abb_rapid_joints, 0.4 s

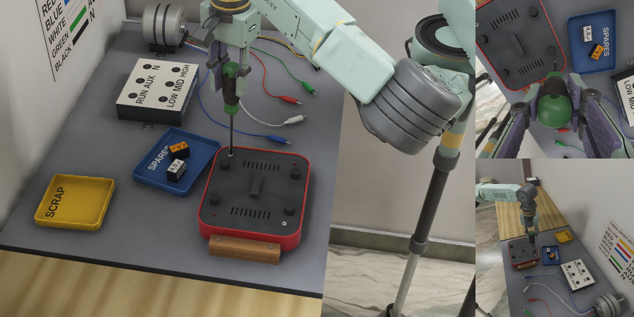R joints -64 117 63 113 54 101 -109, 595 -19 223, 0 0 -100, 76 -65 0, 31. Torso joints 585. Base. Camera 659 885 886, -6 -73 -68, -100 8 0
MoveAbsJ [-64.0,117.1,63.4,113.3,54.2,100.8,-108.8], vmax, fine, tool0;
g_MoveTo 30.7;
Set_torso [584.7];
Set_base [0.0,0.0,0.0];

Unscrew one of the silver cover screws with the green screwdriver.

MoveAbsJ [-59.5,109.7,59.5,112.8,58.2,108.3,-72.6], vmax, fine, tool0;
g_MoveTo 0.2;
Set_base [0.0,0.3,0.0];
